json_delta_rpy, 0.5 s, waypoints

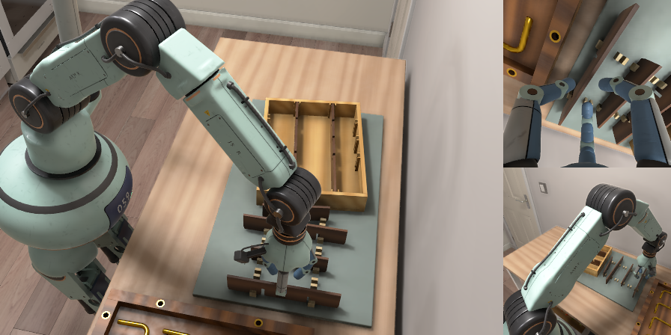R 519 -189 84, -1 0 -100, -1 100 0, 39, tips 0 -28 147, 24 14 146, -24 14 147. Base. Camera 577 -768 1024, -14 67 -73, 98 21 0

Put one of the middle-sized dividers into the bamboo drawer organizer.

{"arm": {"position": {"x": 1.5, "y": 1.7, "z": -18.1}, "rotation": {"roll": -0.2, "pitch": -0.1, "yaw": -0.2}, "grip": 0.19, "thumb": {"thumb_x": 0.0, "thumb_y": 7.4, "thumb_z": 0.0}, "index": {"index_x": -4.0, "index_y": -2.0, "index_z": 1.0}, "middle": {"middle_x": 5.0, "middle_y": -3.0, "middle_z": 0.0}}, "base": {"forward": -0.1, "left": 0.0, "turn_left": 0.0}}
